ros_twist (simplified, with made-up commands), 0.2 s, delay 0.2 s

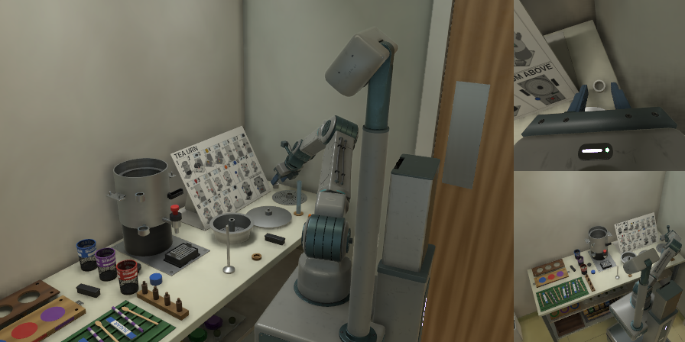R 468 -624 38, 58 -27 -77, -42 -91 0, 43. Base. Camera -273 1097 842, 41 -83 -38, -90 -44 -1

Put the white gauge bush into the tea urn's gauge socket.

twist: {linear: {x: 0.010, y: -0.004, z: -0.013}, angular: {x: 0.00, y: 0.00, z: 0.00}}
gripper: {position: 0.043}
cmd_vel: {linear: {x: 0.000, y: 0.000}, angular: {z: 0.00}}
